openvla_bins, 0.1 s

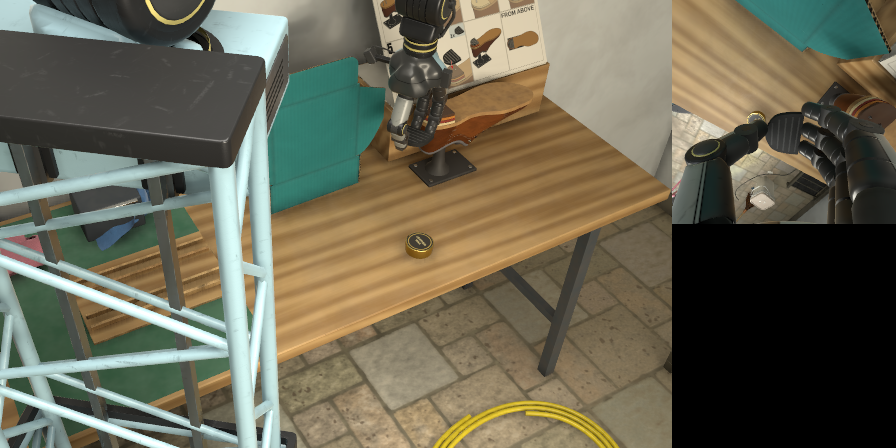R 140 -179 1519, -4 72 69, 48 -59 65, 44, tips 0 -34 175, 30 31 178, 0 33 178, -30 32 177. Base. Camera 1095, 2 -74 -67

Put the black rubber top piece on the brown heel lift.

136 117 139 128 145 144 49 128 128 128 128 128 128 128 128 128 128 128 128 128 128 128
